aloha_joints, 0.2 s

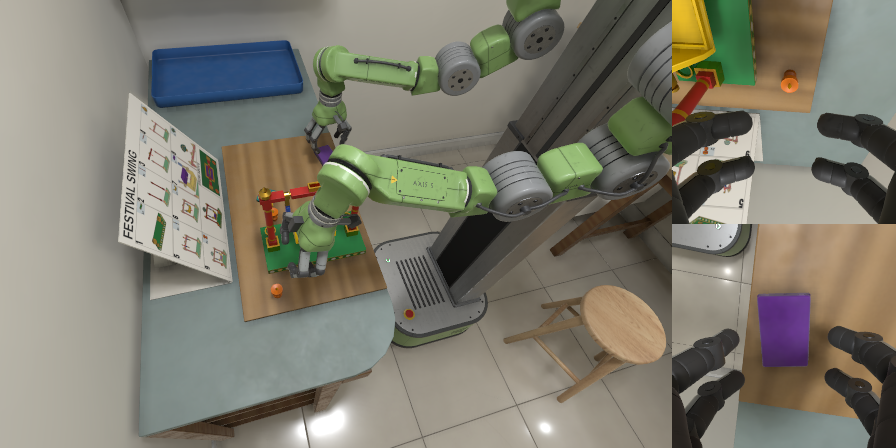R joints 14 -31 70 57 40 -118 14, 424 -281 80, 0 0 -100, 98 21 0, 65, tips 18 -41 147, 18 41 146, -18 41 147, -18 -41 146. L joints -7 -8 67 48 33 -106 -48, 606 132 188, 34 -4 -94, -2 100 -5, 42, tips 18 29 131, 18 -29 131, -18 -29 131, -18 29 131. Torso joints 804. Base. Camera 658 455 813, -21 -51 -84, -96 26 8
[-0.126, -0.137, 1.175, 0.835, 0.578, -1.846, -0.834, 0.33, 0.018, 0.029, 0.131, 0.018, -0.029, 0.131, -0.018, -0.029, 0.131, -0.018, 0.029, 0.131, 0.239, -0.546, 1.222, 0.995, 0.697, -2.061, 0.245, 0.52, 0.018, -0.041, 0.147, 0.018, 0.041, 0.146, -0.018, 0.041, 0.147, -0.018, -0.041, 0.146, 0.804, 0.000, 0.000, 0.000]

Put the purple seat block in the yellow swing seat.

[-0.126, -0.136, 1.174, 0.835, 0.577, -1.846, -0.834, 0.34, 0.018, 0.029, 0.131, 0.018, -0.029, 0.131, -0.018, -0.029, 0.131, -0.018, 0.029, 0.130, 0.236, -0.509, 1.142, 0.975, 0.646, -1.966, 0.197, 0.52, 0.018, -0.040, 0.147, 0.018, 0.040, 0.146, -0.018, 0.040, 0.147, -0.018, -0.040, 0.147, 0.804, 0.000, 0.000, 0.000]
